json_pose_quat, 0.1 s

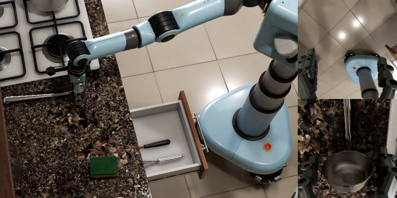R 596 -631 459, 11 -5 -99, -74 -67 -5, 102. L 615 241 400, 0 0 -100, 0 -100 0, 104. Camera 1255 -41 2103, -42 -18 -89, -51 86 6
{"right": {"position": [0.596, -0.631, 0.459], "rotation": [0.000, -0.913, 0.405, -0.058], "gripper": 0.102}, "left": {"position": [0.615, 0.241, 0.400], "rotation": [0.000, -1.000, 0.000, 0.000], "gripper": 0.104}}

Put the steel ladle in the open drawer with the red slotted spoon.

{"right": {"position": [0.596, -0.632, 0.459], "gripper": 0.062}}
